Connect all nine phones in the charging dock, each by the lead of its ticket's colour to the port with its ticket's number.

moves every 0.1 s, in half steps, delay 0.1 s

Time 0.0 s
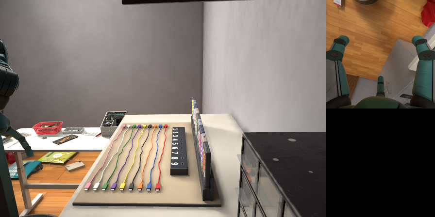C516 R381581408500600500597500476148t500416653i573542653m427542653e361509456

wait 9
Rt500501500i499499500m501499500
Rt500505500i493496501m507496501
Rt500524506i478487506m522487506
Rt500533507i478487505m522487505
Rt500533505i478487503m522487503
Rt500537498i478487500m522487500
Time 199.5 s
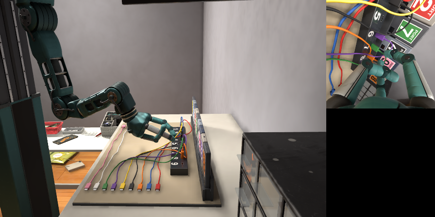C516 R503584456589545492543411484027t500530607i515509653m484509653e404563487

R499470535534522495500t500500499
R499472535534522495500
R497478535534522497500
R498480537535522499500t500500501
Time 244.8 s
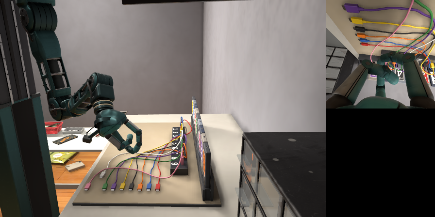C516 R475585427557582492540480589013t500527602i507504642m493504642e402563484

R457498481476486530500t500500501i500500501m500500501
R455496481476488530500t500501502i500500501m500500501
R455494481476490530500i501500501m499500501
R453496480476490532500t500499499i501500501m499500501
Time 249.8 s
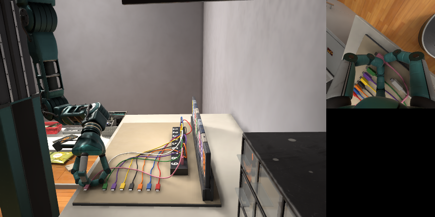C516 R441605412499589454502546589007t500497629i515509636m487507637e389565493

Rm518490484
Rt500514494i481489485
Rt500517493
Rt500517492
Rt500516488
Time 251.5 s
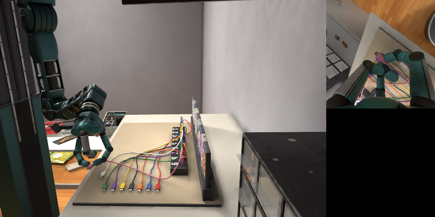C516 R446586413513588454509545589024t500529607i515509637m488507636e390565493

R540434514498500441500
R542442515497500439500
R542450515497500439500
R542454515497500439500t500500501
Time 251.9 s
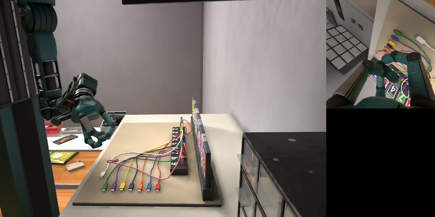C516 R455572416547574452527540588012t500530606i510506634m498501627e387565495

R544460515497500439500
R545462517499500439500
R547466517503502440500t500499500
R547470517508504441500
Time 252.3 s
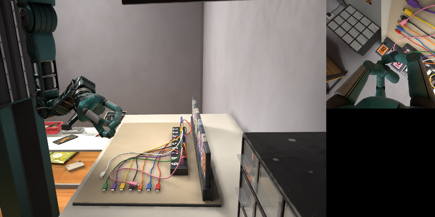C516 R465563419573547451542526587012t500530605i510506634m499501627e381565499

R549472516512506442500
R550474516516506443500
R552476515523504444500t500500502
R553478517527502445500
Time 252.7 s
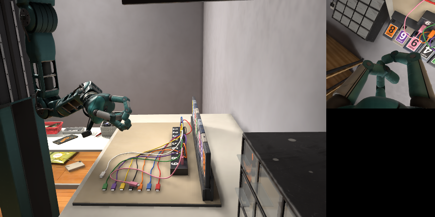C516 R475556422585519450551500586011t500529604i510506634m499501626e381565499

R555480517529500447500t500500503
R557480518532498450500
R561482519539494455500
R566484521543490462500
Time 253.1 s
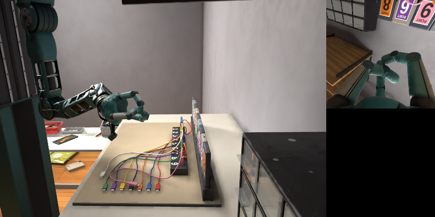C516 R487551426588497452544464582012t500530605i510506634m499500626e386565496

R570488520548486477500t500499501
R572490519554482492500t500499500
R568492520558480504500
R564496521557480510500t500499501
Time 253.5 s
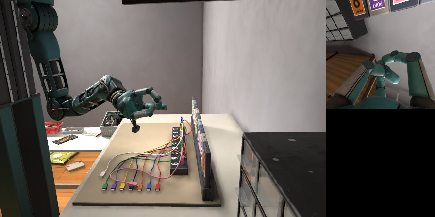C516 R501549430591499459529431567011t500530603i510506634m499500626e397564491

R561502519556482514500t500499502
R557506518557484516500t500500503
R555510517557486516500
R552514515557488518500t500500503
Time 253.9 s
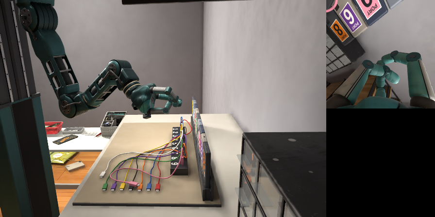C516 R514551434594521474530412538011t500530604i510506634m499500626e413559482

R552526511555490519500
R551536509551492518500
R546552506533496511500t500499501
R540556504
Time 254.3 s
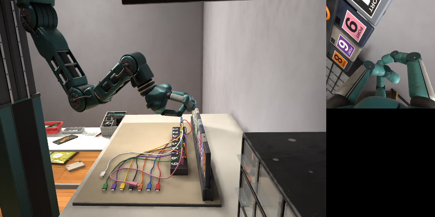C516 R525557437592538491538408506012t500531604i510506634m499500626e427551473

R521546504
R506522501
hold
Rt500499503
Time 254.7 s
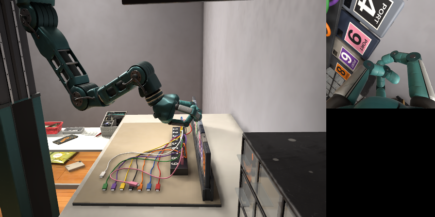C516 R529565437592539492539408504011t500530604i510506634m500500626e429550472

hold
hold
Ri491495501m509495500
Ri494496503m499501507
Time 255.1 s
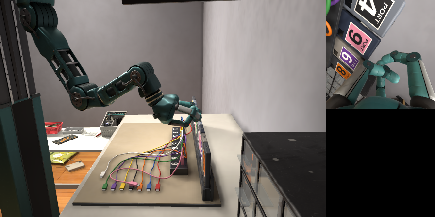C516 R528565437592539492539408504011t500530604i510506634m500500626e428550472

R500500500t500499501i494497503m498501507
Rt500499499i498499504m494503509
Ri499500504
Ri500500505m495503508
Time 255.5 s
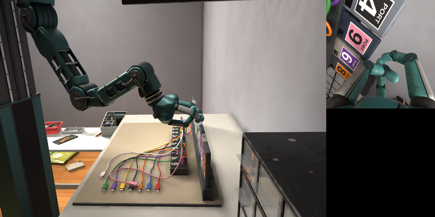C516 R528565437592539492539408504011t500529605i510506644m500500633e428550472

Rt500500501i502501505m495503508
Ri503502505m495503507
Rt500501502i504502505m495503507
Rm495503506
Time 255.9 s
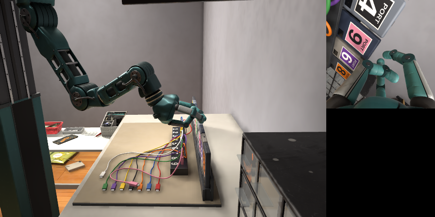C516 R528565437592539492539408504018t500529605i513508651m493504643e428550472

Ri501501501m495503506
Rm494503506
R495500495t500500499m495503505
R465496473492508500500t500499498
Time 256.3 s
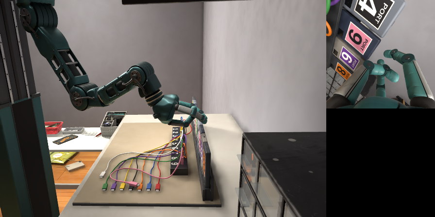C516 R528565437592539492539408504025t500530607i515509652m487508651e428550472

R435492446482516500500
R423492429471520500500
R432494421467522501500t500500501
R442494420465524501500
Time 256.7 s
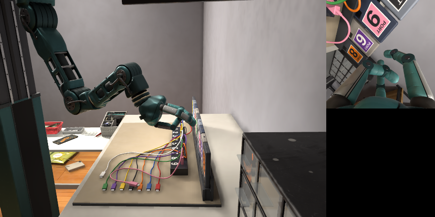C516 R516563425590537477540409513026t500529605i515509652m485509653e422553473

R448492421465522501500t500501502
R449488427464520502500
R448484431462518502500
R448478438462518502500
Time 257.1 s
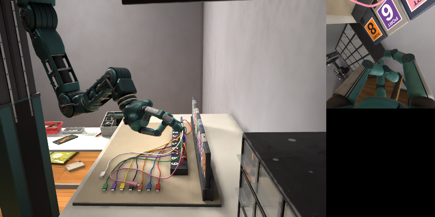C516 R505561409585530456545415529026t500530607i515509652m485509653e416557475

R448476442462516504500
R452476447460514507500
R455474452460512507500
R456472458461510508500
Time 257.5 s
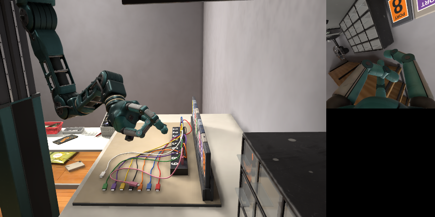C516 R495557398579520442551425543027t500530607i515509652m485509653e411559476

R457468462461508508500
R460466468461508510500
R463468473460506513500
R467468479460504515500
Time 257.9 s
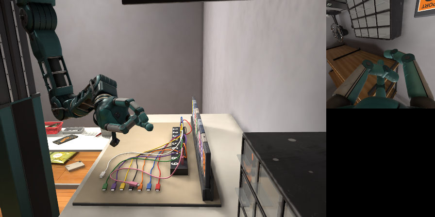C516 R485549390574507433559446560027t500530607i515509652m485509653e407560478

R470470484462502514500
R475468489463500516500
R478472492463500518500
R481474498463498518500
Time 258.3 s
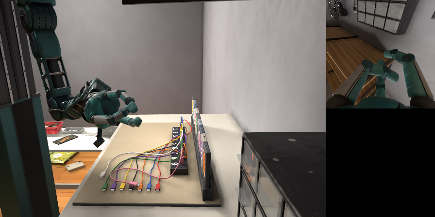C516 R479543387574498432564472571027t500530607i515509652m485509653e403562480

R486476501465498520500
R489478504466496522500
R491482506466496524500
R494486510466494524500
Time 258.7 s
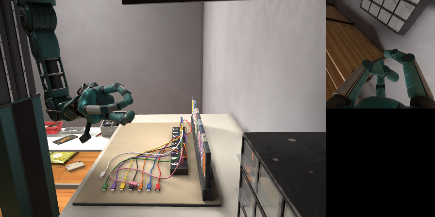C516 R477538387576494435565500576027t500530607i515509652m485509653e400563482

R499490513469492525500
R501494514469492525500
R503498516471492527500
R504504518471492529500
